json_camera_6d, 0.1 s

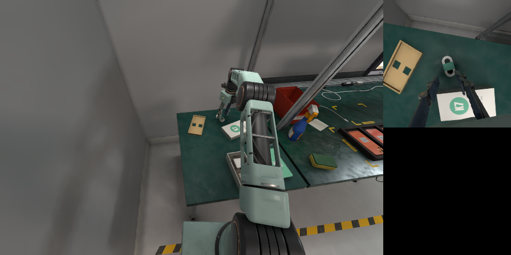R 207 -89 948, -7 64 76, 83 -39 40, 50. Base. Camera 690, 0 -70 -72
{"arm": {"position": [0.207, -0.089, 0.948], "rotation": [-0.552, -0.661, 0.508, 0.831, -0.388, 0.399], "gripper": 0.050}, "base": [0.000, 0.000, 0.000]}

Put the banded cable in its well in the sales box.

{"arm": {"position": [0.207, -0.099, 0.969], "rotation": [-0.560, -0.667, 0.492, 0.826, -0.400, 0.398], "gripper": 0.050}, "base": [0.000, 0.000, 0.000]}
